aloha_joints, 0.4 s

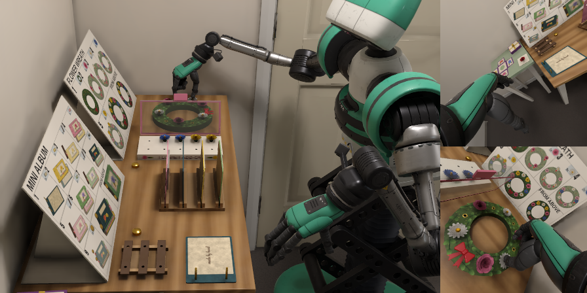R joints 18 55 13 83 69 -72 -29, 517 -519 55, 0 1 -100, 97 26 1, 26, tips 15 18 124, 15 75 125, 6 44 73, -10 41 63, -22 39 57. L joints 3 43 53 126 63 -107 -4, 360 473 206, 0 0 -100, -100 0 0, 96, tips 15 12 123, 21 -106 124, 4 -106 125, -13 -107 122, -28 -104 102. Torso joints 209. Base. Camera 630 1263 924, -12 -85 -52, -99 12 3
[0.050, 0.755, 0.921, 2.194, 1.093, -1.862, -0.075, 1.00, 0.015, 0.012, 0.123, 0.021, -0.106, 0.124, 0.004, -0.106, 0.125, -0.013, -0.107, 0.122, -0.028, -0.104, 0.102, 0.319, 0.953, 0.222, 1.444, 1.206, -1.250, -0.510, 0.28, 0.015, 0.018, 0.124, 0.015, 0.075, 0.125, 0.006, 0.044, 0.073, -0.010, 0.041, 0.063, -0.022, 0.039, 0.057, 0.209, 0.000, 0.000, 0.000]

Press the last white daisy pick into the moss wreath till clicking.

[0.054, 0.761, 0.911, 2.195, 1.091, -1.861, -0.066, 1.00, 0.015, 0.012, 0.123, 0.021, -0.106, 0.124, 0.004, -0.106, 0.125, -0.013, -0.107, 0.122, -0.028, -0.104, 0.102, 0.335, 0.931, 0.192, 1.402, 1.195, -1.221, -0.538, 0.27, 0.015, 0.019, 0.124, 0.015, 0.075, 0.125, 0.006, 0.044, 0.073, -0.010, 0.040, 0.066, -0.021, 0.039, 0.060, 0.209, 0.000, 0.000, 0.000]
